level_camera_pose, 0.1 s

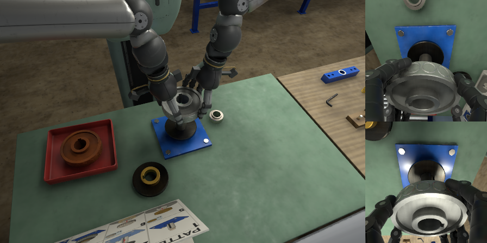R -16 544 469, 21 97 11, -44 -1 90, 102, tips 0 -58 146, 23 38 147, 0 62 147, -23 70 147. L 63 544 498, -23 97 -5, 24 1 -97, 96, tips 0 55 145, 23 -31 146, 0 -59 147, -23 -69 146. Base. Camera 716, 3 80 61, 100 -4 0
R496636367521597511456499590102t500500500i500500500m500500500r500500500 L516636374477597495524501403096t500500500i500500500m500500500r500500500 B500500500

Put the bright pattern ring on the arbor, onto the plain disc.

R498638368523597512456499590087t500531499i500486498m500482502r500481504 L514638374476597494524500403081t500470497i500510497m500517501r500520503
